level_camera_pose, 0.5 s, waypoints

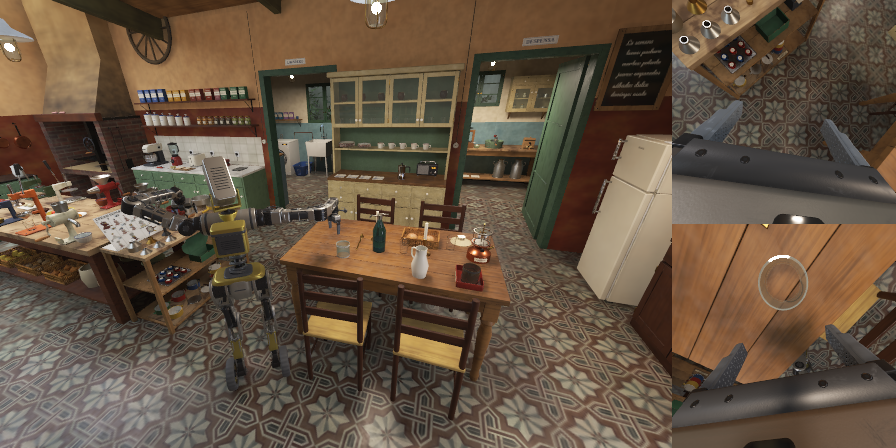R -42 861 1797, -1 100 -1, 49 0 -87, 110. L -1044 687 1775, -14 85 51, 97 0 26, 110. Base. Camera 1084, -1 41 91, 100 3 0
R490715699499600499549500413110 L239672694486585551597500526110 B500500500

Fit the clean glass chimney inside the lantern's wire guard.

R504739704500600500526500403110
